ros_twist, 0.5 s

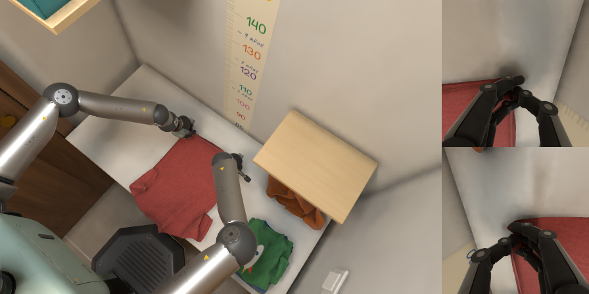R 696 -130 33, 38 0 -93, -93 0 -38, 0, tips 0 -3 142, 23 1 144, 0 13 148, -23 1 144. L 696 129 32, 38 -1 -93, 93 -1 38, 0, tips 0 4 144, 23 6 143, 0 -12 150, -23 5 143. Base. Camera 372 -292 1176, 28 21 -94, 62 -78 1

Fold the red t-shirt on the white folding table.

right_twist: {linear: {x: 0.011, y: 0.000, z: -0.002}, angular: {x: 0.00, y: 0.00, z: 0.00}}
right_gripper: {position: 0.005}
right_thumb: {thumb_x: 0.000, thumb_y: -0.038, thumb_z: 0.015}
right_index: {index_x: 0.000, index_y: 0.020, index_z: 0.006}
right_middle: {middle_x: 0.000, middle_y: 0.022, middle_z: 0.008}
right_ring: {ring_x: 0.000, ring_y: 0.021, ring_z: 0.007}
left_twist: {linear: {x: 0.010, y: -0.001, z: -0.002}, angular: {x: 0.00, y: 0.00, z: 0.00}}
left_gripper: {position: 0.000}
left_thumb: {thumb_x: 0.000, thumb_y: 0.036, thumb_z: 0.015}
left_index: {index_x: 0.000, index_y: -0.022, index_z: 0.005}
left_middle: {middle_x: 0.000, middle_y: -0.023, middle_z: 0.007}
left_ring: {ring_x: 0.000, ring_y: -0.022, ring_z: 0.006}
cmd_vel: {linear: {x: 0.000, y: 0.000}, angular: {z: 0.000}}
